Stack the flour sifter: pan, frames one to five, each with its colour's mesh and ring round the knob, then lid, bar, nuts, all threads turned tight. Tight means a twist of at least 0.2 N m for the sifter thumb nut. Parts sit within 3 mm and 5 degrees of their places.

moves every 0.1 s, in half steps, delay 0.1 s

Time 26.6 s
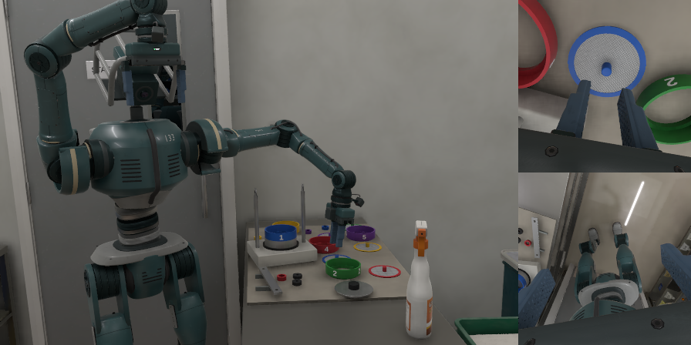C510 R441514527499600501417500445110e373483550 L558638638487599495535500406030e520549691

hold
L500500500
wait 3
L500516500
L500532500
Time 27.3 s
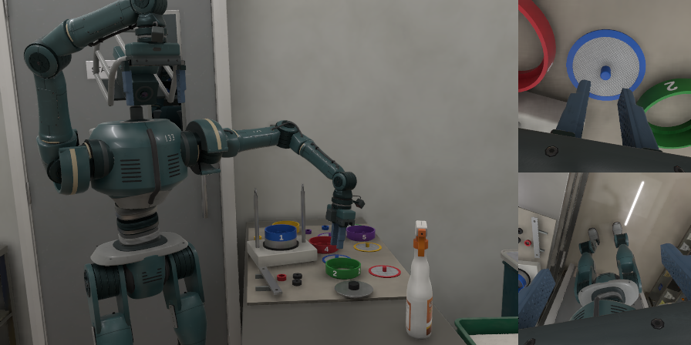C510 R441514527499600501417500445110e374483550 L558639638487599495535500406030e520550690

L500542500
L500540500
L500530500
L500518500
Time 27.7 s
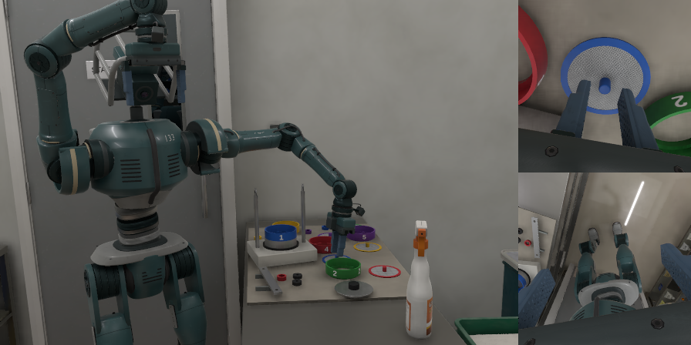C510 R441514527499600501417500445110e374483550 L558647638487599495535500406030e522553688

hold
hold
L500500500498500500479
hold
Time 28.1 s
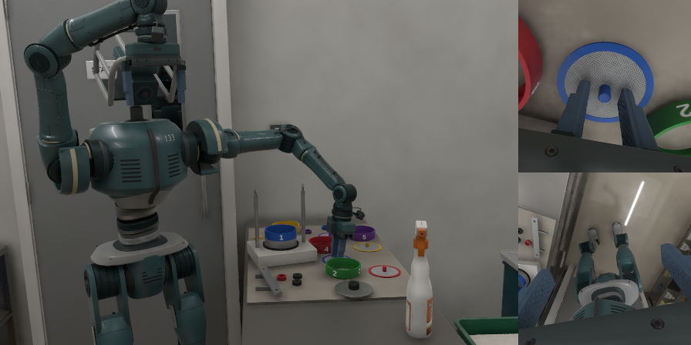C510 R441514527499600501417500445110e374483550 L558648638487599495535499406025e522553687

hold
hold
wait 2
L500498500500500500497
hold
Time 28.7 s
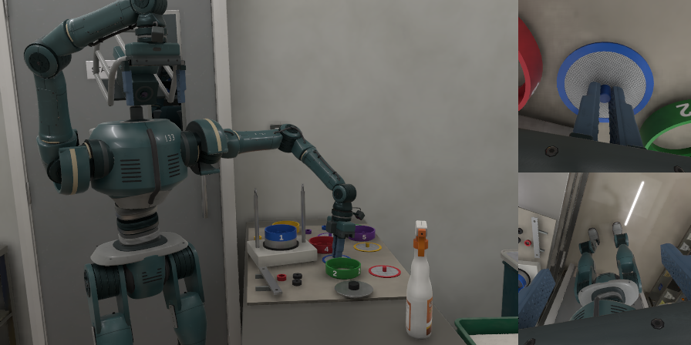C510 R441514527499600501417500445110e374483550 L558648638487599494535499406011e522553688

hold
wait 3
L500482500
L498460498500498500500
L497436495500488500500
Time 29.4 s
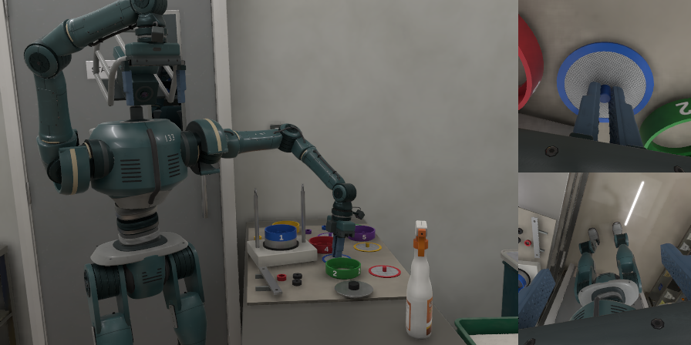C510 R441514527499600501417500445110e374483550 L558645638487599494535499406011e521551689

L490420490502478500500e480480528
L470422479500474500500e478480528
L448432468500474500500e478482526
L431444469500478500500
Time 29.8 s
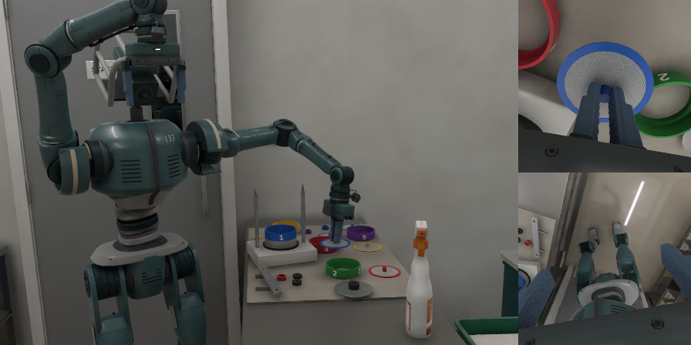C510 R441514527499600501417500445110e374483550 L553629635489599493550499413011e516546695

L422454473500482500500
L413462485500484502500
L410470499500484502500
L409476515500484502500
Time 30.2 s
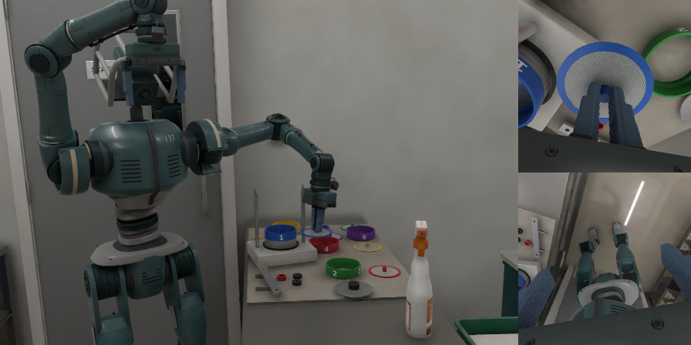C510 R441514527499600501417500445110e374483550 L536620630490599491561499421011e510541701

L410482529500484502500e444470541
L416490545500486502500
L428498556500488500500
L451510563500492500500
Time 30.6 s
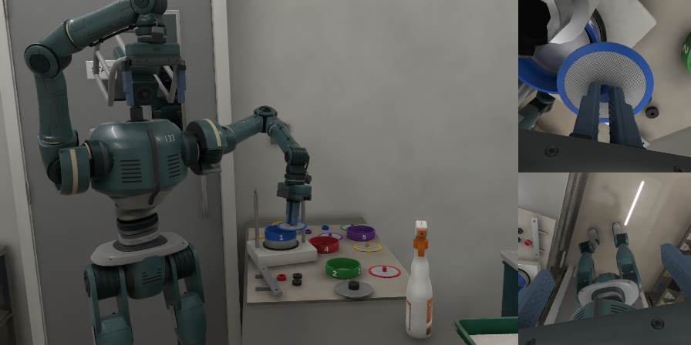C510 R441514527499600501417500445110e374483550 L515617640491599490570499429011e496533710

L474520562
L491522539500500502500
L500520518
Le502508502
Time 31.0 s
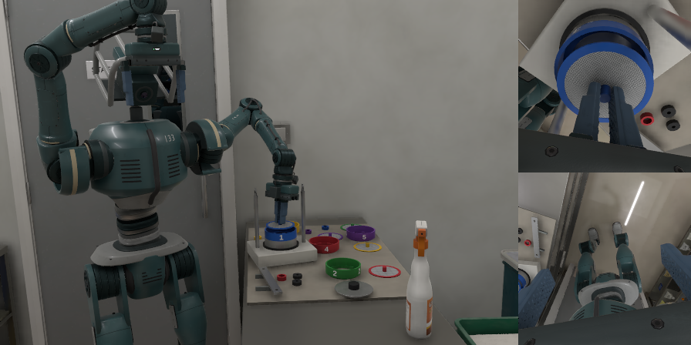C510 R441514527499600501417500445110e374483550 L512621648491599489571499430011e488529713

hold
hold
hold
L500502500
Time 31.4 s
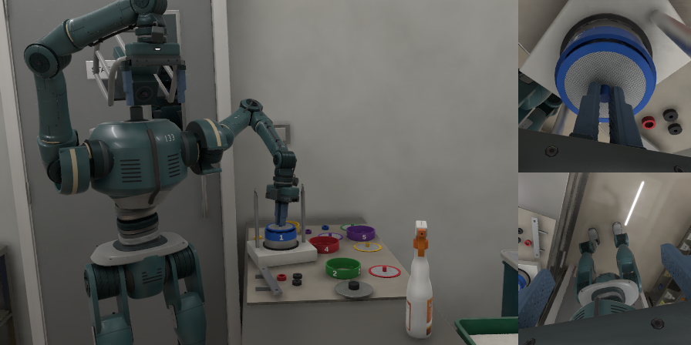C510 R441514527499600501417500445110e374483550 L512621649491599490571499430011e488530713

L500504500
L500506500
L500508500
L500510500
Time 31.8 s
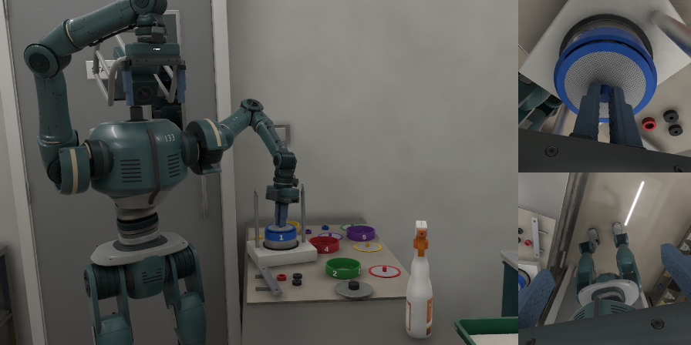C510 R441514527499600501417500445110e374483550 L512623649491599490571499430011e489530713

L500510500
L500518500
L500524500
L500522500
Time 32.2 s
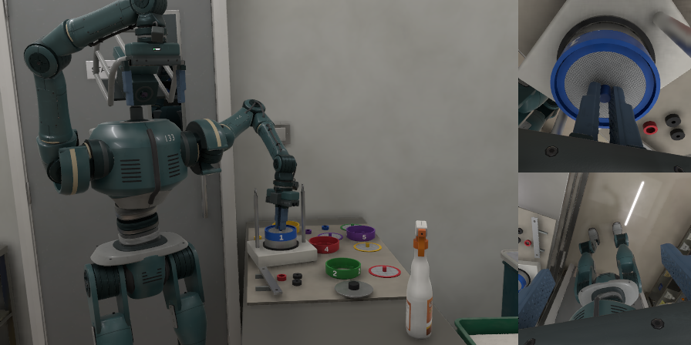C510 R441514527499600501417500445110e374483550 L512627649491599490571499430011e491531712

L500516500
L498512500
L500506500
hold
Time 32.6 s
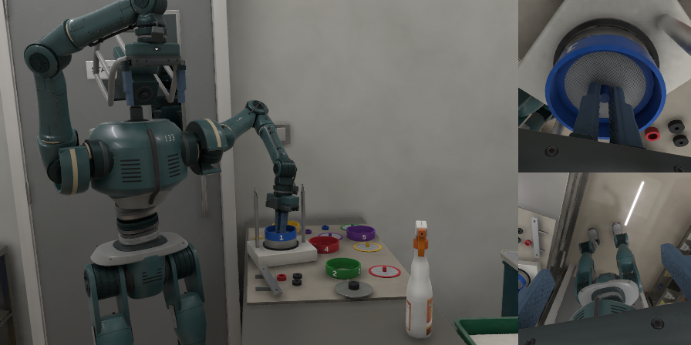C510 R441514527499600501417500445110e374483550 L512629649491599490571499430011e493532711

hold
L500502500500500500514
hold
hold
hold
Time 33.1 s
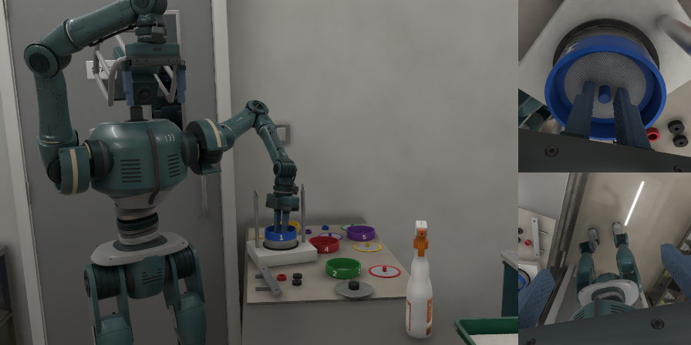C510 R441514527499600501417500445110e374483550 L512629649491599490571499430025e493532711

hold
hold
L500480500
L500456502
L502428509500506500500e451484518
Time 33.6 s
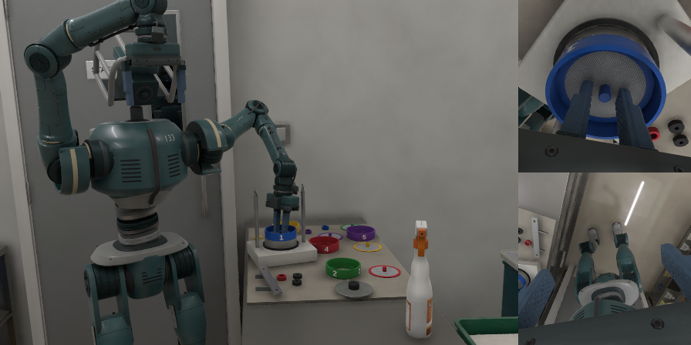C510 R441514527499600501417500445110e374483550 L512626649491599490571499430025e490530712

L507408516502512500500e440484522
L516406532502518498500e435484519
L528420549502522498500e441488516
L546452569500520498500e457496511
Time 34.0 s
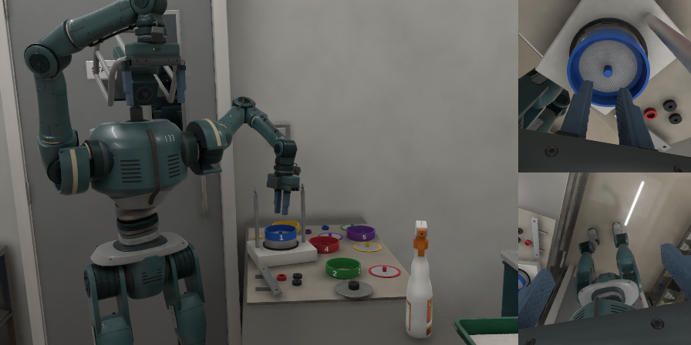C510 R441514527499600501417500445110e374483550 L514608654491599492564499423025e477527716

L560486581500514498500e478502506
L564516583502508498500e497510503
L564530583e508512502
L559538578502502498500e516518501
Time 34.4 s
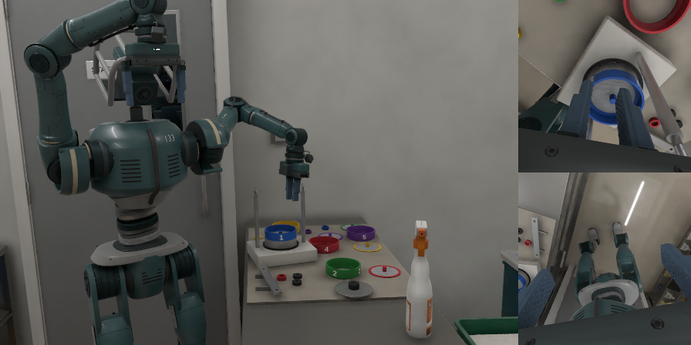C510 R441514527499600501417500445110e374483550 L528607673491599493557499418025e475528717

L556542580
L552544579502502498500
L550546582502504498500
L548546582503504497500
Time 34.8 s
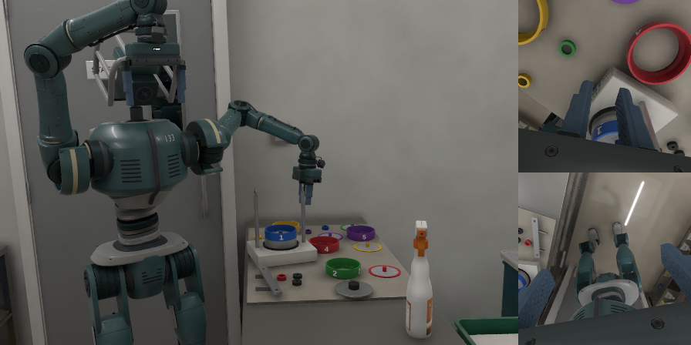C510 R441514527499600501417500445110e374483550 L538615688491599494555500417025e479533717

L547544584501504496500
L545542585501504496500
L545542585502504498500
L545544584502504498500
